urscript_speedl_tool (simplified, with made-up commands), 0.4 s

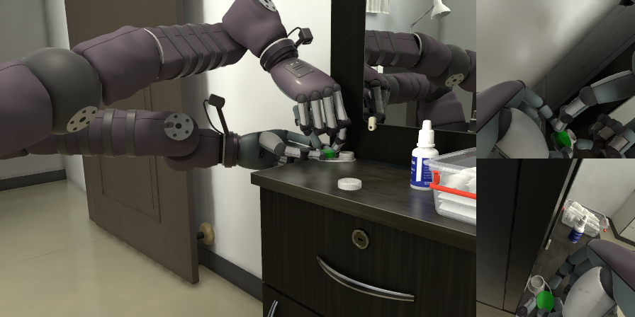R 143 136 719, 22 97 13, 51 0 -86, 17, tips 15 18 140, 15 63 140, 7 35 79, -9 32 70, -22 32 62. L 139 156 728, 82 12 -56, -56 0 -83, 12, tips 16 -22 139, 15 -60 140, 7 -38 65, -9 -37 58, -23 -36 52. Camera 789, -1 21 98, 100 4 0

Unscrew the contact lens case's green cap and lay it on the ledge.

right: speedl(in_tool([-0.003, -0.001, 0.016, 0.00, 0.00, 0.00]), a=5)
right: rq_move(214)
right: set_thumb([0.000, 0.000, 0.000])
right: set_index([0.000, 0.002, -0.001])
right: set_middle([0.000, 0.000, 0.000])
right: set_ring([0.000, 0.003, 0.002])
right: set_little([0.000, 0.000, 0.000])
left: speedl(in_tool([-0.002, -0.002, -0.001, 0.00, 0.00, 0.00]), a=5)
left: rq_move(255)
left: set_thumb([0.000, 0.000, 0.000])
left: set_index([0.000, 0.000, 0.000])
left: set_middle([0.000, 0.000, 0.000])
left: set_ring([0.000, 0.000, 0.000])
left: set_little([0.000, 0.000, 0.000])
